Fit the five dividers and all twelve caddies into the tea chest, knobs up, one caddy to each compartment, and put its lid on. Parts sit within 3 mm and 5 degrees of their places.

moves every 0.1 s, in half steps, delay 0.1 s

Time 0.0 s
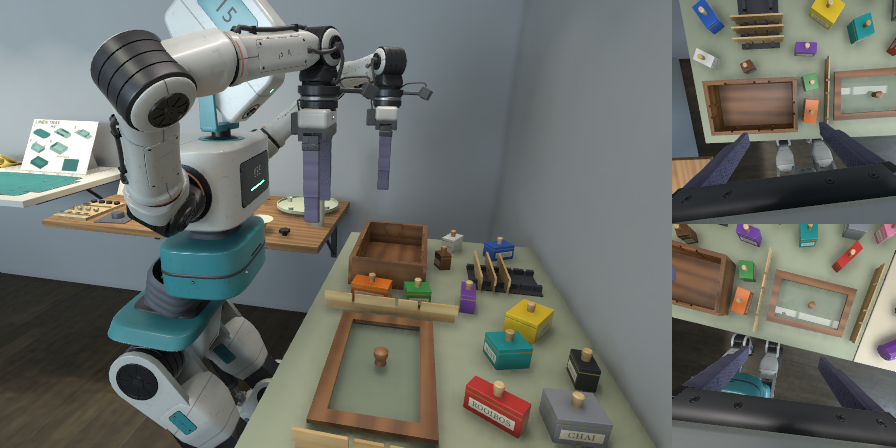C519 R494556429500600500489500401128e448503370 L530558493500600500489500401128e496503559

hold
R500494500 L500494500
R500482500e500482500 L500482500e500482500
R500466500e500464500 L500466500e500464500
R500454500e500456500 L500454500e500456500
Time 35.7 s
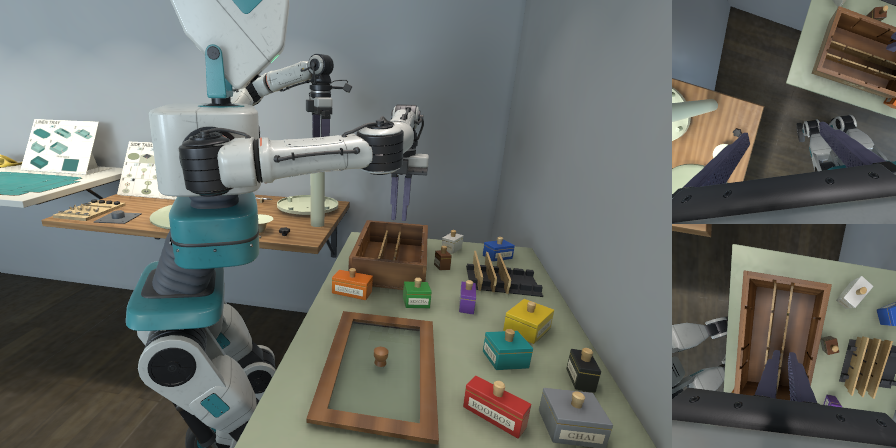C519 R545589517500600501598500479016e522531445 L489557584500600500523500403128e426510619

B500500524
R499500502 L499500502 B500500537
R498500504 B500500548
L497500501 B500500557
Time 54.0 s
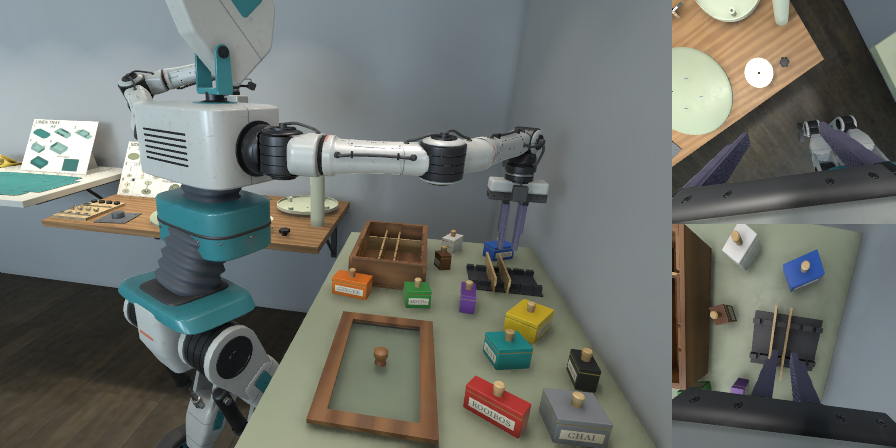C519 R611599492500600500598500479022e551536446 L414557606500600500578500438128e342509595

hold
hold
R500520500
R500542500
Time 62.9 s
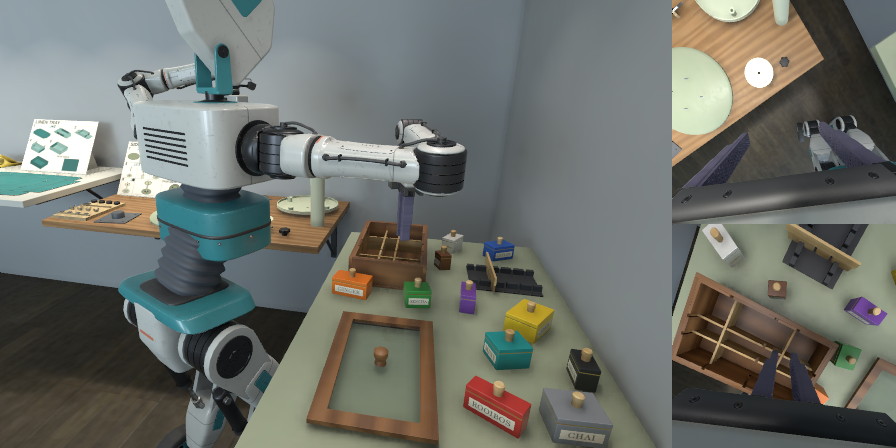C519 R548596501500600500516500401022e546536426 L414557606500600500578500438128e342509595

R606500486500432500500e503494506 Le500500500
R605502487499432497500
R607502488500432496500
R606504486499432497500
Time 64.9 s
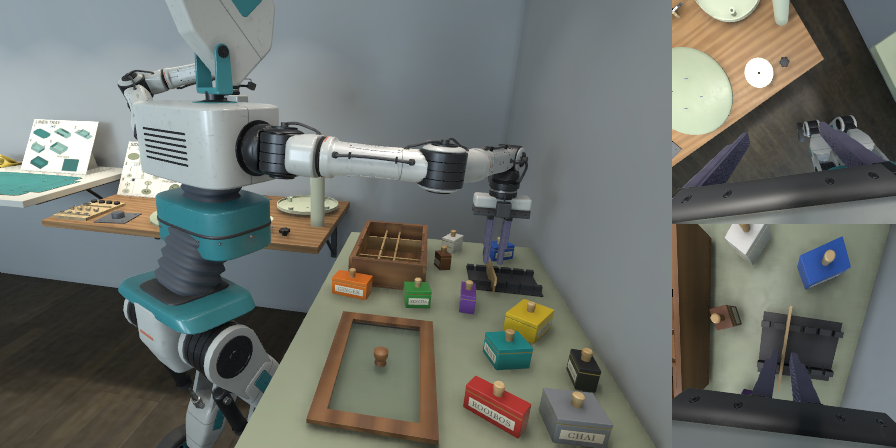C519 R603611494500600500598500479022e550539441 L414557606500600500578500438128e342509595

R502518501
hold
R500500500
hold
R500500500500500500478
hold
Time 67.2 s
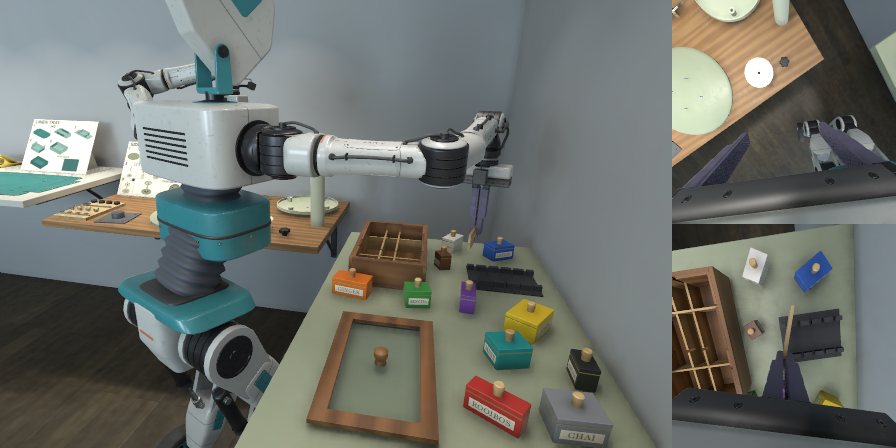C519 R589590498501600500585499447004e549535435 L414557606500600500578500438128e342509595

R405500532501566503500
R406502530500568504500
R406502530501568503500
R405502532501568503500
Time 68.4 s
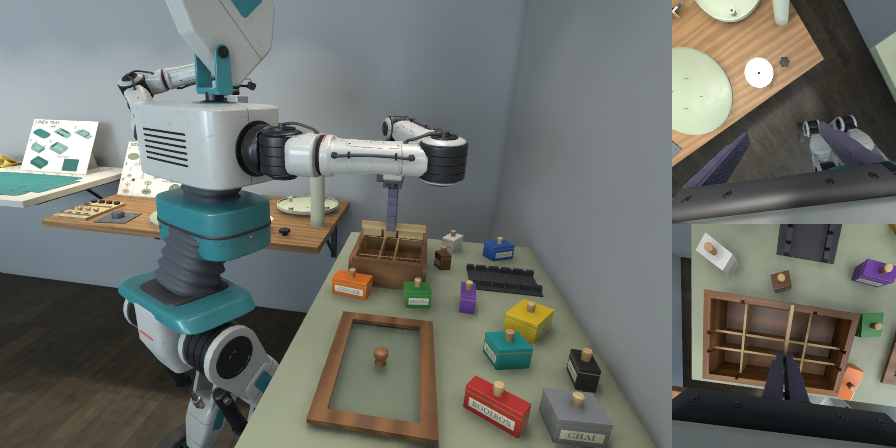C519 R539596514500600500479500402004e550535440 L414557606500600500578500438128e342509595

hold
hold
R500500500501500498500
R502504501500502496500
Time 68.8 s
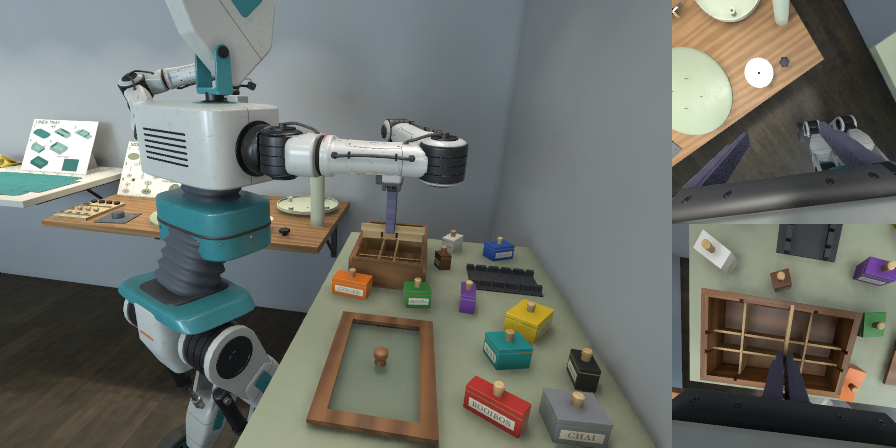C519 R539597514500600500479500402004e550535440 L414557606500600500578500438128e342509595

R500510500498500495500
R500516500498500495500
R500518500
R500518500499500497500
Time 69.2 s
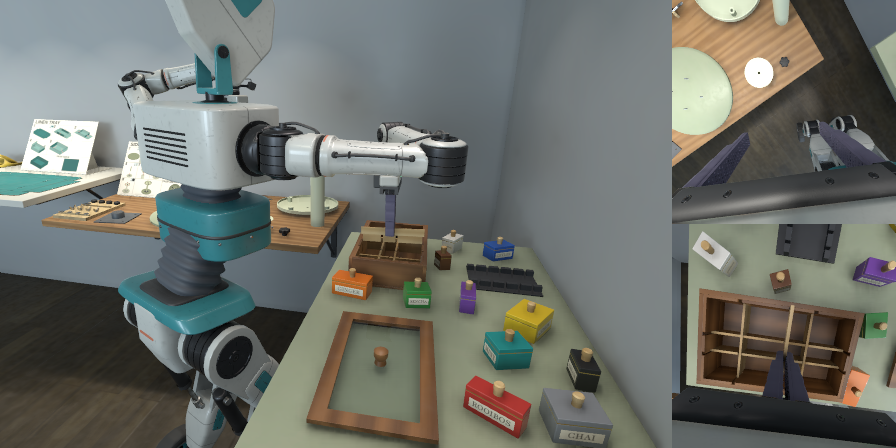C519 R539600514504600499478500402004e551536441 L414557606500600500578500438128e342509595

R500516500
R500514500
R498510499
R497506501
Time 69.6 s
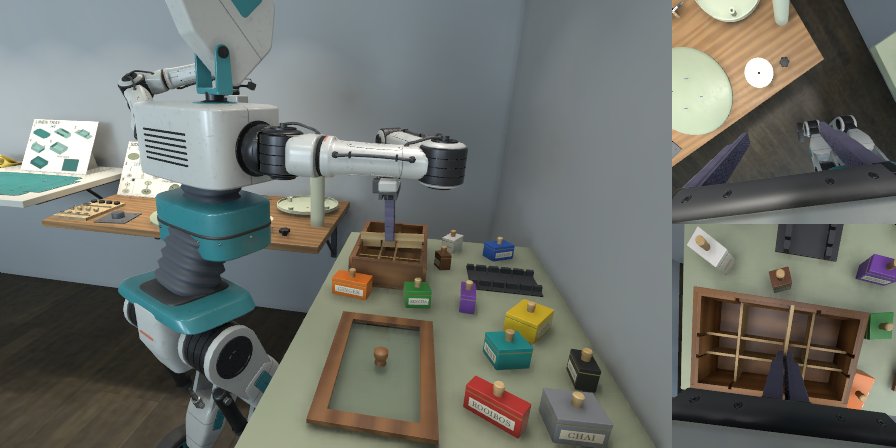C519 R539603514505600499479500402004e551537441 L414557606500600500578500438128e342509595

R497504501
R497504501501500503500
R497506501
R497510501501500503500
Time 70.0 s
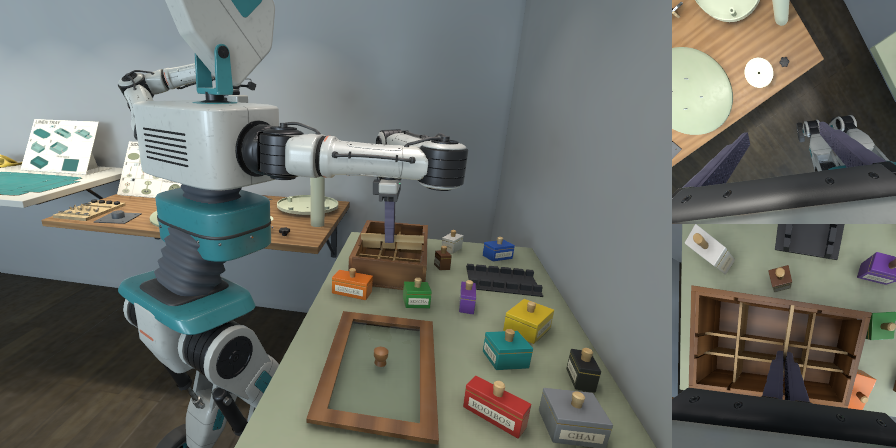C519 R539604514504600499478500402004e551537441 L414557606500600500578500438128e342509595

R497512501500500504500
R497510501500500504500
R497506501501500503500
hold
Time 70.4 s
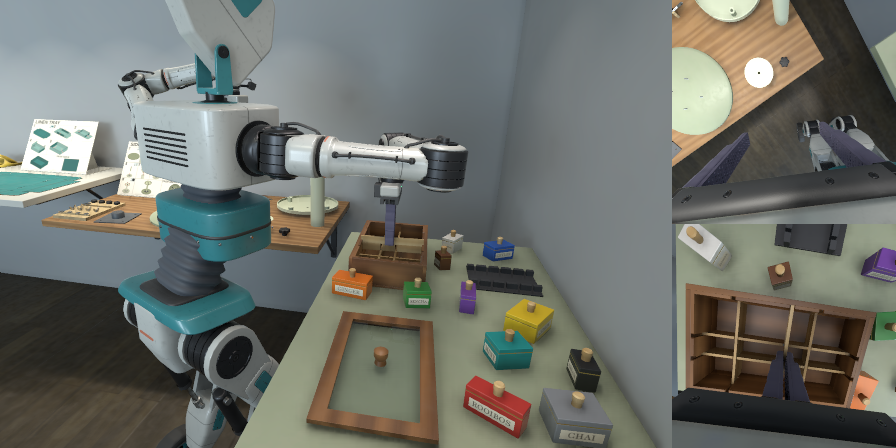C519 R539606514502600499479500402004e550538441 L414557606500600500578500438128e342509595

hold
R496508500501500503500
R496516500502500505500
R496520500502500505500
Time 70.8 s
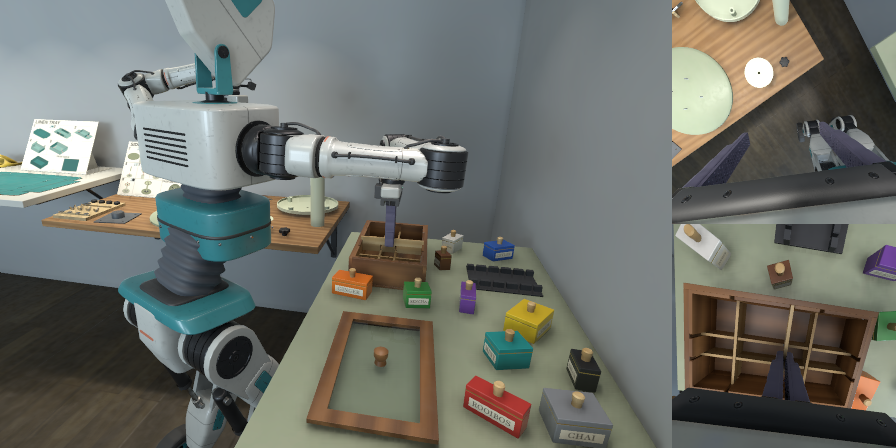C519 R539607514500600500478500402004e550538440 L414557606500600500578500438128e342509595

R496520500
R496520500
R496520500
R497520501501500503500
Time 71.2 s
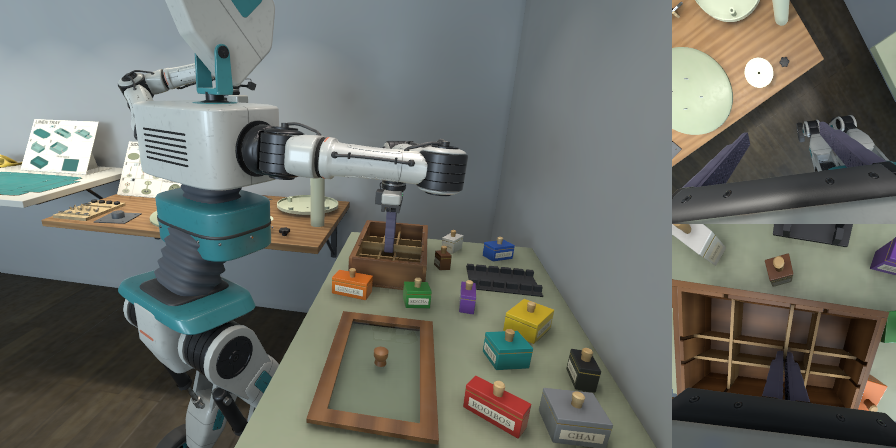C519 R539612514499600501478500402005e550540439 L414556606500600500578500438128e342509595

R497524501
R497526501500500504500
R497526501
hold
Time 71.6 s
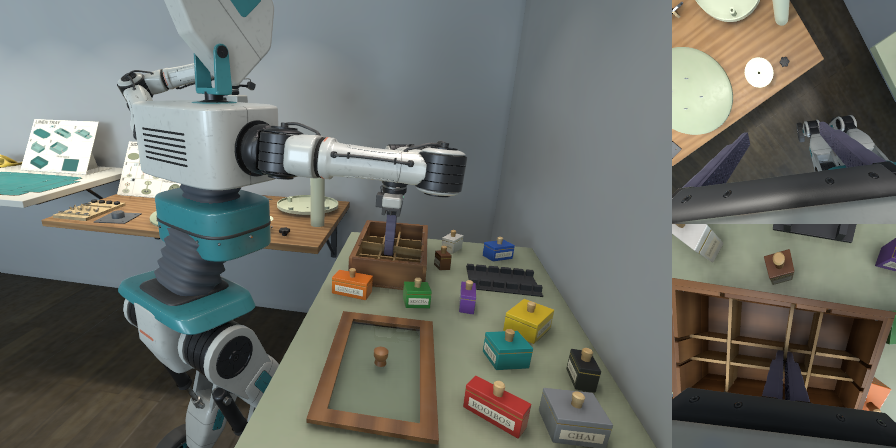C519 R539613514497600501479500402005e550540439 L413557606500600500578500438128e342509595

hold
hold
R498498499
R498482499
R498466499
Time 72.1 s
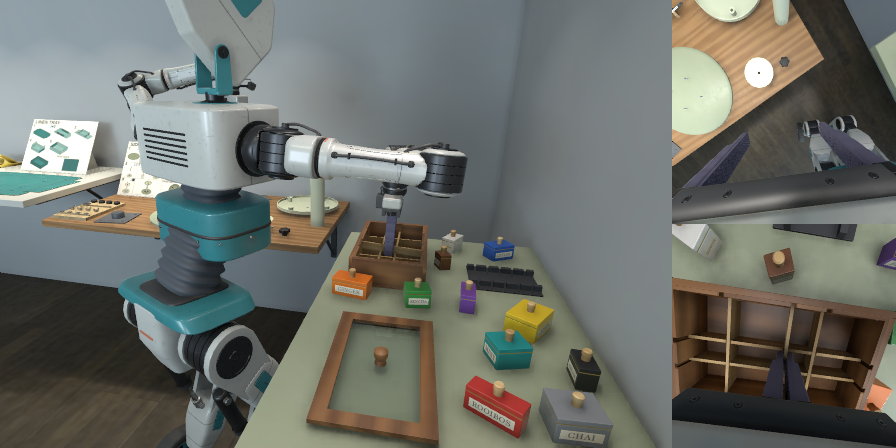C519 R539614514497600501479500402004e550540439 L414557606500600500578500438128e342509595

R499456502
R499472502
hold
R500500500
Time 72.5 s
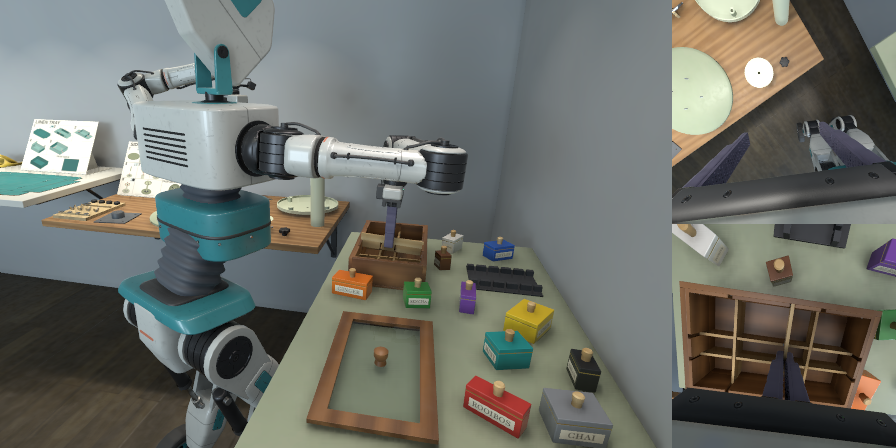C519 R539608514497600501478500402004e550539439 L414556606500600500578500438128e342509595

hold
hold
R500502500499500497500
R498502499
R497500501499498497500
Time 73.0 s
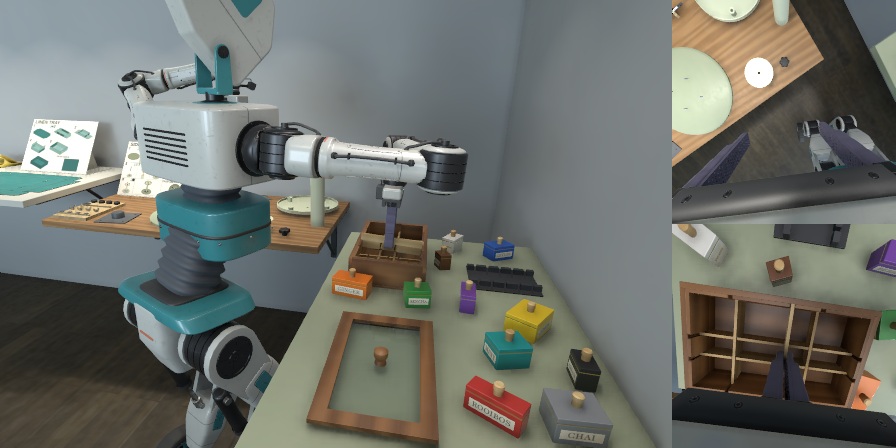C519 R539608514498600501478500402004e550539439 L414557606500600500578500438128e342509595

hold
hold
hold
R496508498
R494516499
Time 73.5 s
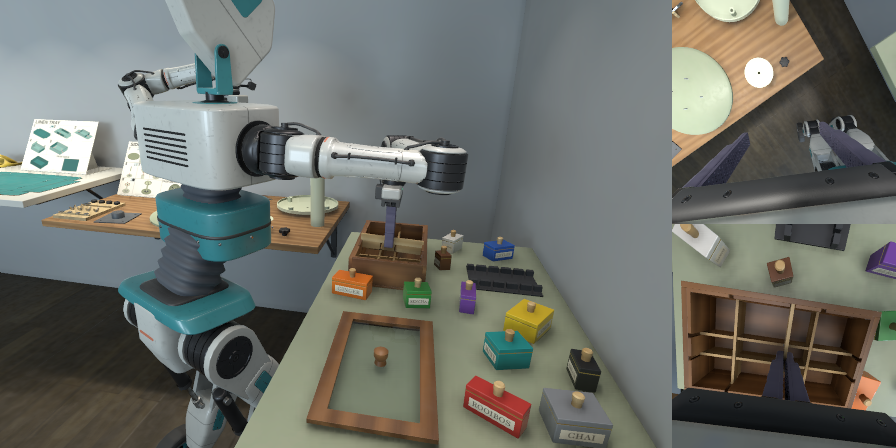C519 R539608514499600500479500402004e550539440 L414557606500600500578500438128e342509595

R494520499
R494520499
R496520500
R496522500e501498503
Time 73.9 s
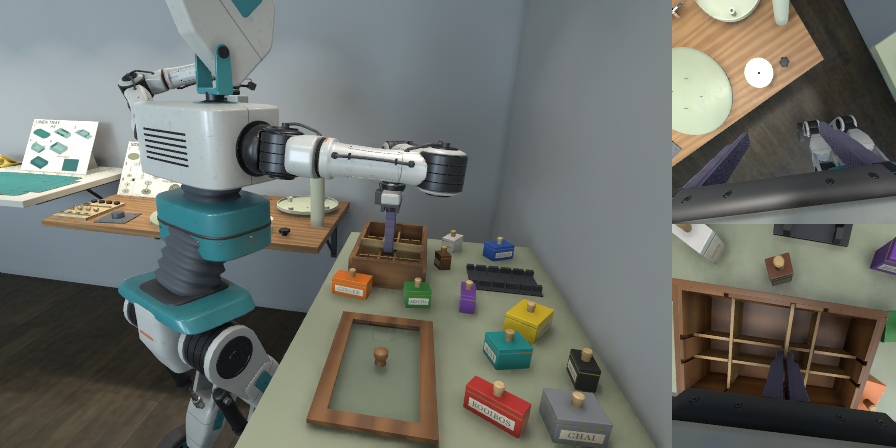C519 R539611514499600501479500402004e550540439 L414557606500600500578500438128e342509595

R496522500501500503500
R496520500
R496522500
R496524500
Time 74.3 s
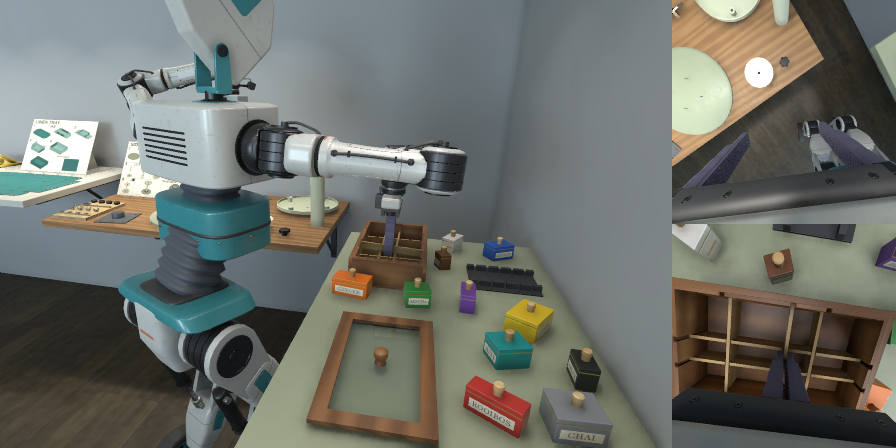C519 R539614514499600501479501402005e550540439 L413556605500600500578500438128e342509595

R496522500500500504500
hold
R496516498499500502500
hold
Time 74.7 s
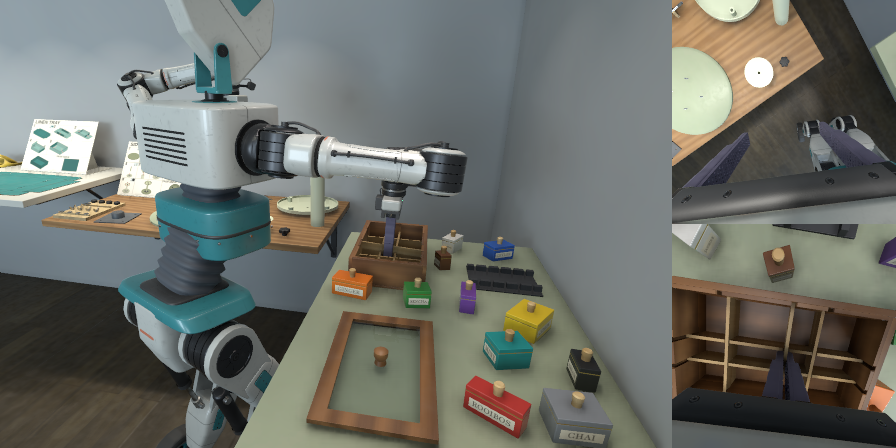C519 R538615514498600501479501402004e550540439 L413557606500600500578500438128e342509595

R498512499
R496496498
R498474499
R498442499
R497422501
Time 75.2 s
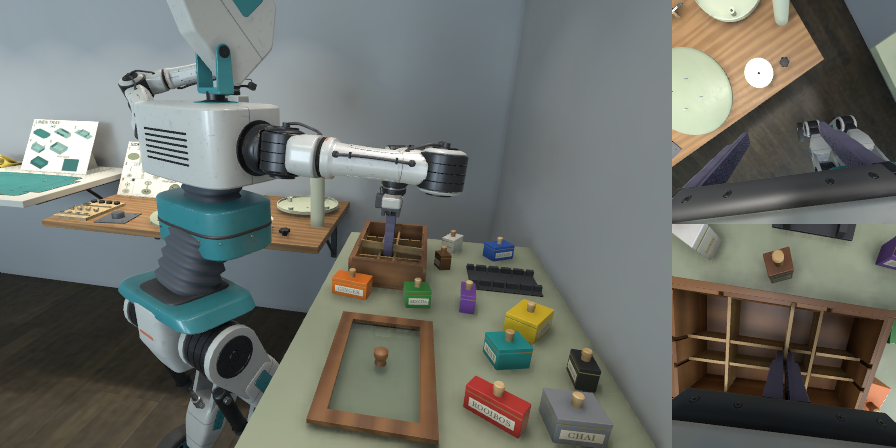C519 R538609514497600501479500402004e550539439 L414556606500600500578500438128e342509595

R498440499
R501460498
R500480500
R500494500
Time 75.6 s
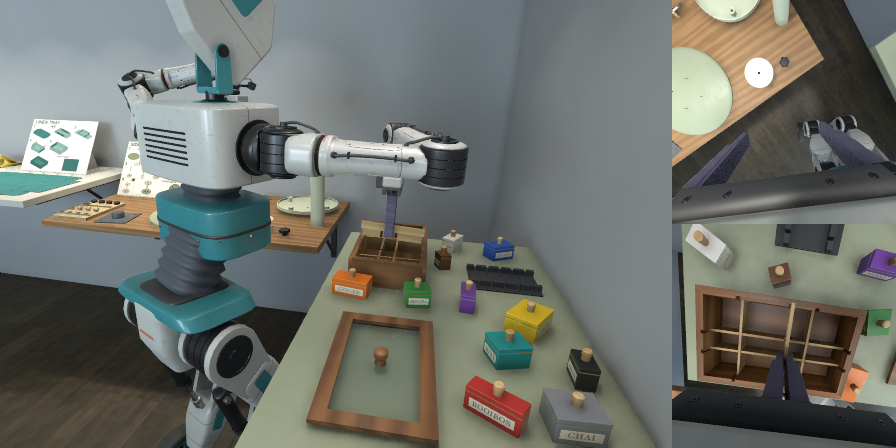C519 R538599514497600501479500402004e550536439 L414557606500600500578500438128e342509595

hold
hold
R502504501499500497500
R502510501500500496500
R500514500498500495500
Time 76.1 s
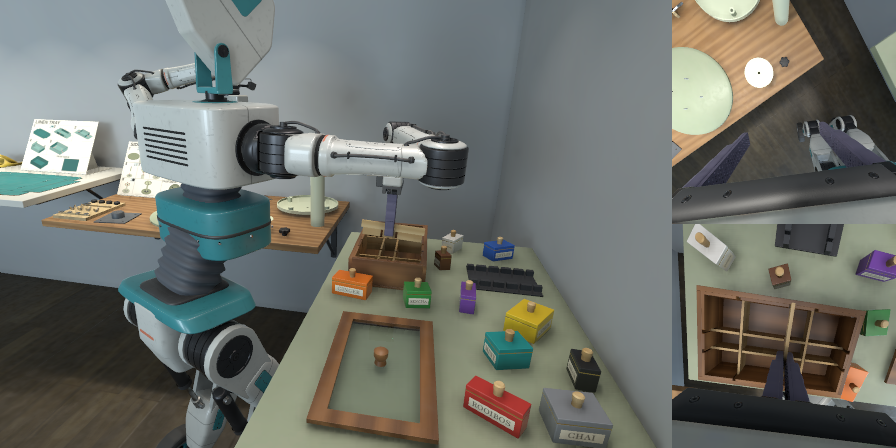C519 R538599514498600501479500402004e550536439 L414557606500600500578500438128e342509595

R500516500499500493500
R500518500
R500520500
R500518500
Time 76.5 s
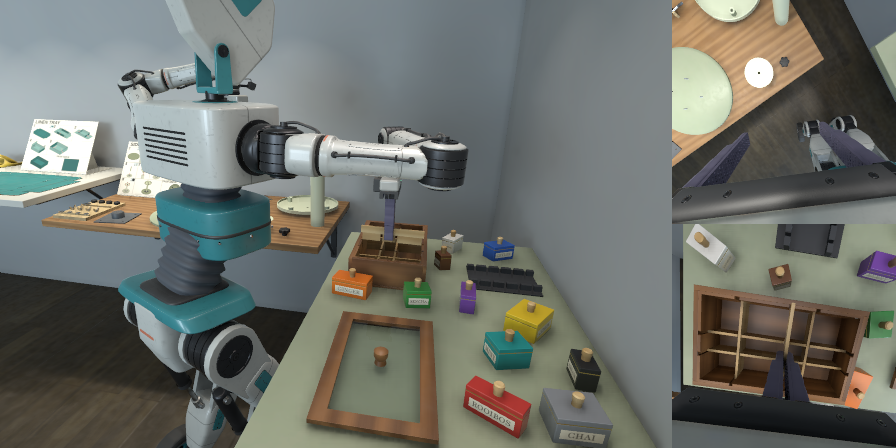C519 R538603514502600500479501402004e550537440 L414557606500600500578500438128e342509595

R500514500
R499508502
R496506503
R497504501
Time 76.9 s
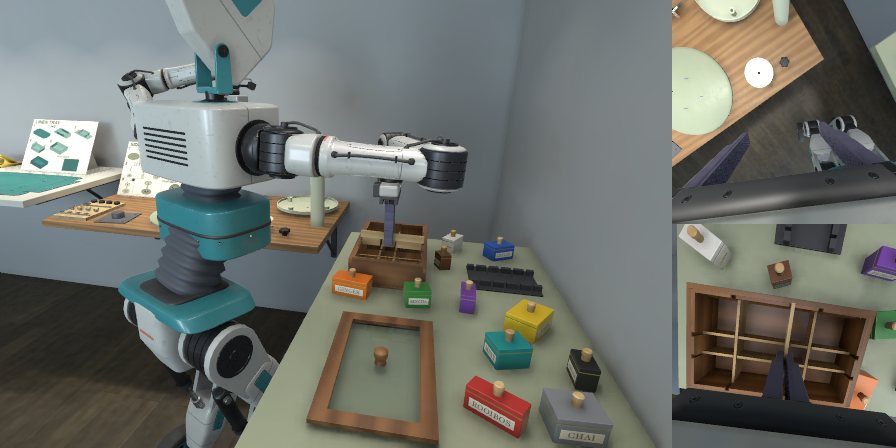C519 R538606514502600500479501402004e550538440 L414557606500600500578500438128e342509595

R498504499
R500506500501500503500
R500508500
R500510500500500504500
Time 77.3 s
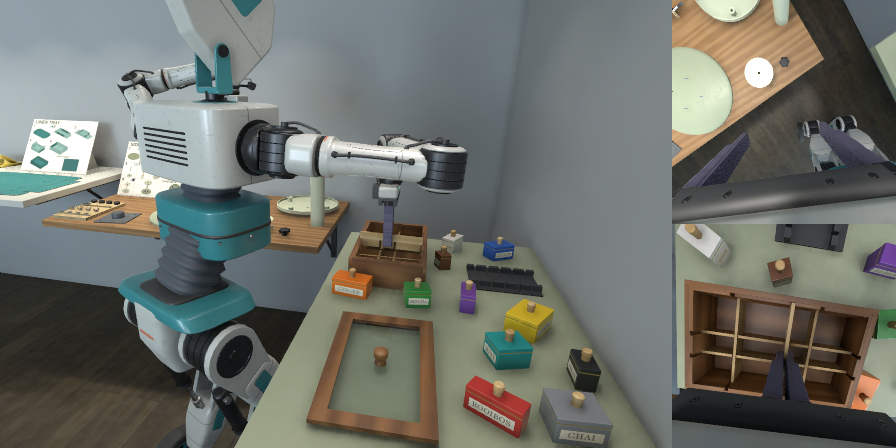C519 R538607514501600501479501402004e550539440 L414557606500600500578500438128e342509595

R500510500
hold
hold
hold
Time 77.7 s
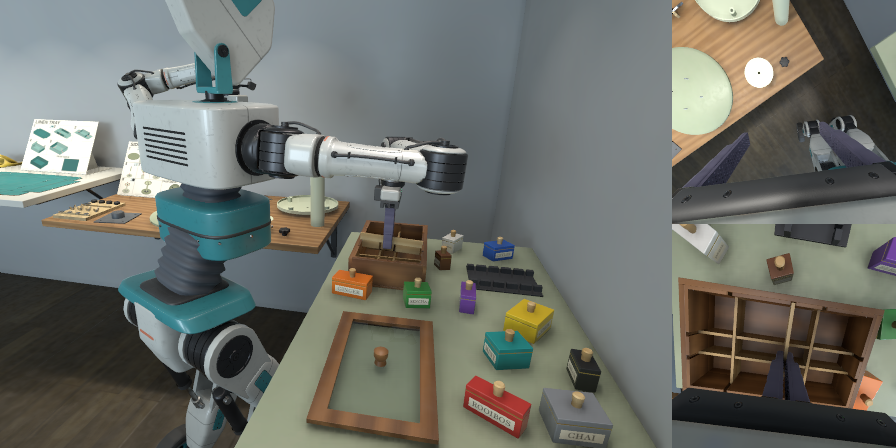C519 R538608514498600501479500402004e550539440 L414557606500600500578500438128e342509595

R501512498
R501518498
R501522498
R503522499
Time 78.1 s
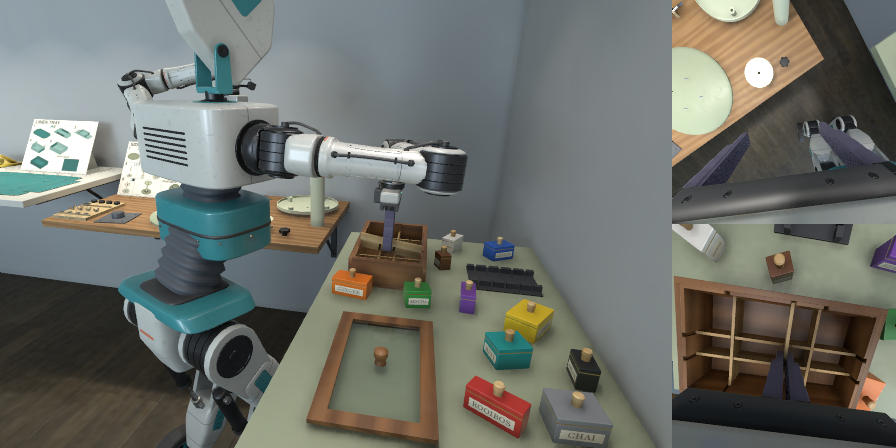C519 R538610514498600501479500402005e550539439 L413557606500600500578500438128e342509595

R501522498
R501522498
R498526499501500503500
R501532498
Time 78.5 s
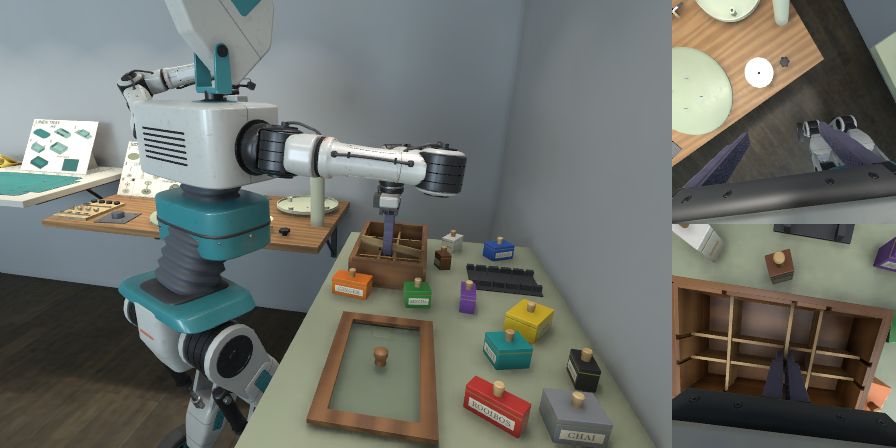C519 R538613514500600501479501402005e550540440 L413556606500600500578500438128e342509595

R499530497500500504500
R499526497
R499526497
hold
